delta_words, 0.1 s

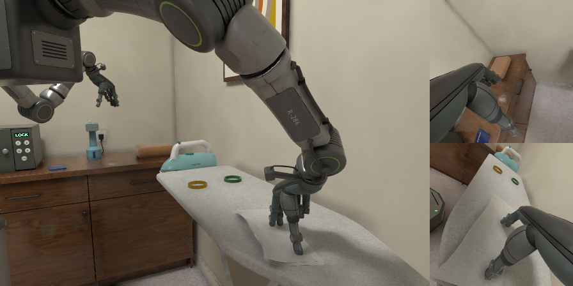R 162 309 631, 0 100 2, -13 -2 99, 114, tips 17 -14 147, 29 123 149, 7 124 149, -12 48 79, -25 47 71. L -561 10 1509, 0 100 0, -36 0 -93, 114, tips 18 13 147, 25 -124 148, 5 -124 149, -15 -125 145, -33 -123 122. Camera 1205, 0 15 99, 100 1 0

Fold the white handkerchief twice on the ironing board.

R left 6 down 2 away 6 cw 4t500501500i500501500m500500500r500500500l500500499 L right 1
